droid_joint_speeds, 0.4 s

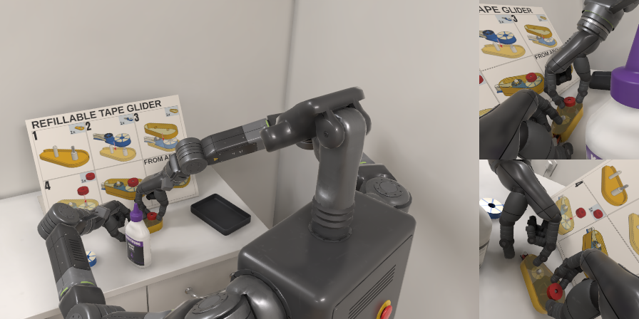R joints 97 32 -109 88 -110 44 -137, 583 -95 38, 0 0 -100, 91 42 0, 24, tips 16 27 124, 24 66 126, 6 65 125, -9 41 60, -22 39 54. L joints 56 10 -34 55 87 -70 -30, 574 -16 30, -27 -51 -81, -59 76 -28, 19, tips 15 -23 124, 15 -70 126, 6 -44 74, -10 -40 66, -21 -39 60. Torso joints 310. Camera -331 612 894, 56 -65 -51, -73 -68 5

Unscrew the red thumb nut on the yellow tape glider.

[-0.04, -0.41, 0.08, -0.08, -0.46, 1.22, 1.96, 0.63, -0.002, -0.007, 0.000, -0.001, 0.010, -0.001, 0.003, 0.010, 0.000, 0.000, -0.005, 0.009, -0.002, -0.001, 0.009, 0.00, 0.00, 0.00, 0.00, 0.00, 0.00, 0.00, 0.82, 0.000, 0.000, 0.000, 0.000, 0.000, 0.000, 0.000, 0.000, 0.000, 0.000, 0.000, 0.000, 0.000, 0.000, 0.000, -0.002]
